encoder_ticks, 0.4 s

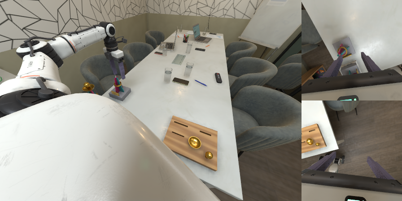R joints 113 58 -94 92 -77 105 -145, 465 -345 342, 0 0 -100, 0 -100 0, 128. L joints 55 89 -50 74 87 -94 -6, 360 650 216, 0 1 -100, 16 -99 -1, 76. Torso joints 378. Base. Head 48 47. Camera 123 59 597, 46 51 -73, 75 -67 0
3332,2710,974,3094,1169,3239,398,128,2679,3058,1475,2892,3042,975,1983,76,378,0,0,2048,2597,2581

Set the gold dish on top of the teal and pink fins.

3332,2710,974,3094,1169,3238,398,128,2647,3061,1467,3105,3063,1004,2200,86,378,0,0,2048,2597,2581
